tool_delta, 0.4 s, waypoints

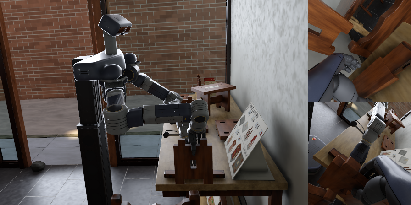R 130 545 1142, 0 100 0, 2 0 100, 17, tips 15 29 124, 21 62 126, 4 61 125, -13 59 122, -28 59 109. L 136 724 1312, 22 98 -2, 11 0 99, 80, tips 16 0 124, 21 -94 125, 4 -96 125, -12 -97 122, -27 -83 109. Base. Camera 1565, -2 28 96, 100 6 0

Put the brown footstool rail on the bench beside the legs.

R500500498500500500485t498516495i500491497m501495498r501497499l500500500 L506500524500500500482t500490500i500509500m500508500r500508500l500509500 B500500500
